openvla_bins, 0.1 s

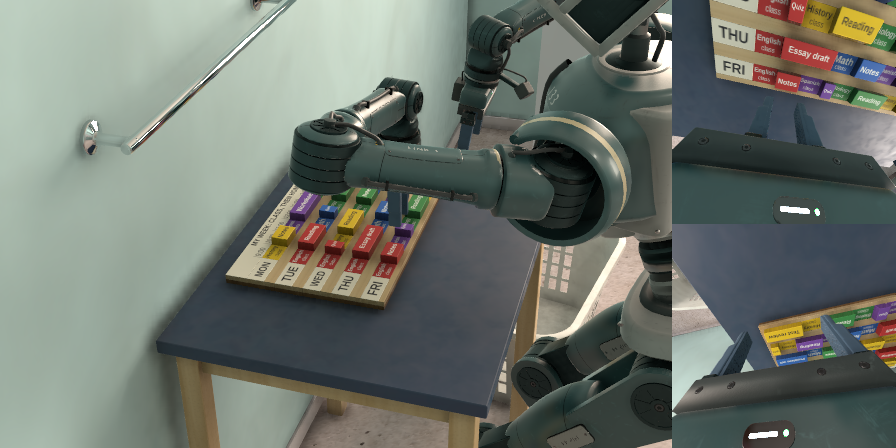R 248 -157 1886, -11 82 56, -33 50 -80, 97. L 104 -18 1686, 3 85 53, 33 -51 80, 31. Base. Camera 983, -3 -85 -52

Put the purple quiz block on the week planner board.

135 126 122 125 132 122 224 125 130 113 128 128 128 71 128 128 128
